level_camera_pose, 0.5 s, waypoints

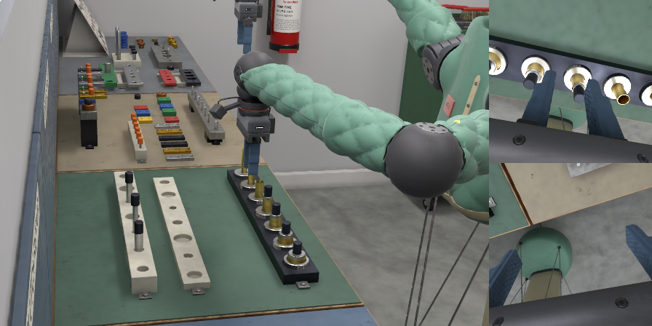R 18 432 2036, 0 100 0, -14 0 99, 110. L 41 583 1496, 0 100 1, -22 -1 97, 31. Base. Camera 737, 2 36 93, 100 -5 0
R505608759500600500486500599110 L510646624500600501478499597031 B500500500

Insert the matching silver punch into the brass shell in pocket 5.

L474644594500600500478500597031
